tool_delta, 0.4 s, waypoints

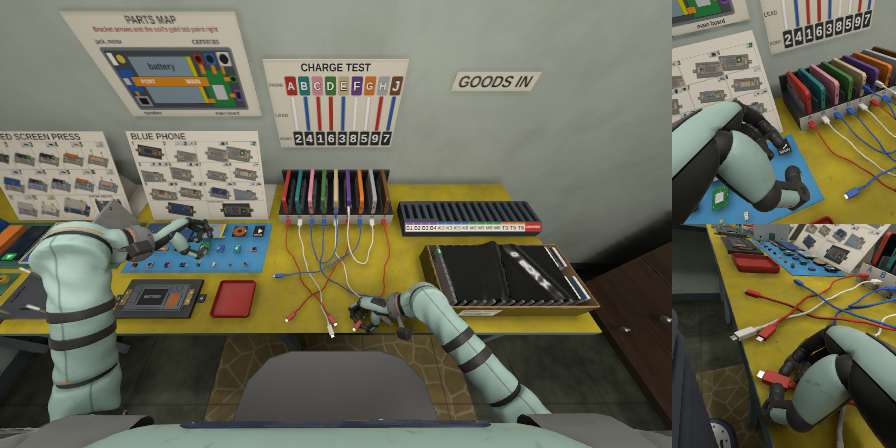R 59 644 160, -39 82 -41, -73 0 69, 3, tips 15 27 91, 16 49 92, 6 36 62. L -286 430 280, 57 82 3, 5 0 -100, 14, tips 14 -21 91, 14 -58 91, 6 -37 62. Base. Head 0 49. Camera 1442, 0 79 62, 100 0 0

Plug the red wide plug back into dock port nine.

R499500501500500500497t502516490i503485489m500500497 L500500500500500500501t500500500i500500500m500500500 B500500500
